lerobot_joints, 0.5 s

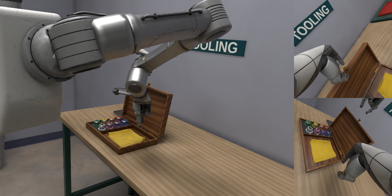R joints 98 45 -108 118 -138 53 -88, 543 -66 164, 6 -5 -100, 91 42 3, 18, tips 15 27 134, 17 75 135, 7 47 80, -11 43 71. L joints 76 47 -60 90 75 -61 18, 768 106 335, 3 -1 -100, -75 66 -3, 20, tips 14 -25 134, 16 -76 135, 7 -47 80, -11 -44 72. Torso joints 841. Base. Camera -226 -665 534, 77 58 -26, 61 -79 7
{"right_j1.pos": 98.0, "right_j2.pos": 45.3, "right_j3.pos": -107.7, "right_j4.pos": 118.5, "right_j5.pos": -138.4, "right_j6.pos": 53.0, "right_j7.pos": -88.2, "right_grip.pos": 17, "right_thumb_x.pos": 14.7, "right_thumb_y.pos": 26.8, "right_thumb_z.pos": 133.7, "right_index_x.pos": 16.5, "right_index_y.pos": 74.8, "right_index_z.pos": 135.2, "right_middle_x.pos": 7.0, "right_middle_y.pos": 46.5, "right_middle_z.pos": 80.0, "right_ring_x.pos": -10.7, "right_ring_y.pos": 43.4, "right_ring_z.pos": 71.1, "left_j1.pos": 76.1, "left_j2.pos": 47.2, "left_j3.pos": -60.0, "left_j4.pos": 90.5, "left_j5.pos": 75.1, "left_j6.pos": -61.1, "left_j7.pos": 18.0, "left_grip.pos": 19, "left_thumb_x.pos": 14.4, "left_thumb_y.pos": -25.3, "left_thumb_z.pos": 134.3, "left_index_x.pos": 16.5, "left_index_y.pos": -76.2, "left_index_z.pos": 135.4, "left_middle_x.pos": 6.9, "left_middle_y.pos": -47.0, "left_middle_z.pos": 79.7, "left_ring_x.pos": -10.6, "left_ring_y.pos": -43.9, "left_ring_z.pos": 71.6, "t1.pos": 841.5, "forward.pos": 0.0, "left.pos": 0.0, "turn_left.pos": 0.0}

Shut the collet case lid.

{"right_j1.pos": 98.0, "right_j2.pos": 58.2, "right_j3.pos": -108.3, "right_j4.pos": 126.0, "right_j5.pos": -136.2, "right_j6.pos": 56.3, "right_j7.pos": -83.2, "right_grip.pos": 17, "right_thumb_x.pos": 14.9, "right_thumb_y.pos": 26.9, "right_thumb_z.pos": 133.7, "right_index_x.pos": 16.4, "right_index_y.pos": 74.3, "right_index_z.pos": 135.1, "right_middle_x.pos": 6.9, "right_middle_y.pos": 46.5, "right_middle_z.pos": 79.7, "right_ring_x.pos": -10.7, "right_ring_y.pos": 43.6, "right_ring_z.pos": 71.0, "left_j1.pos": 78.1, "left_j2.pos": 42.8, "left_j3.pos": -64.2, "left_j4.pos": 87.3, "left_j5.pos": 60.4, "left_j6.pos": -65.8, "left_j7.pos": 44.2, "left_grip.pos": 20, "left_thumb_x.pos": 14.6, "left_thumb_y.pos": -25.4, "left_thumb_z.pos": 134.4, "left_index_x.pos": 16.1, "left_index_y.pos": -76.5, "left_index_z.pos": 135.5, "left_middle_x.pos": 6.9, "left_middle_y.pos": -47.3, "left_middle_z.pos": 79.0, "left_ring_x.pos": -10.6, "left_ring_y.pos": -43.9, "left_ring_z.pos": 71.7, "t1.pos": 841.8, "forward.pos": 0.0, "left.pos": 0.0, "turn_left.pos": 0.0}
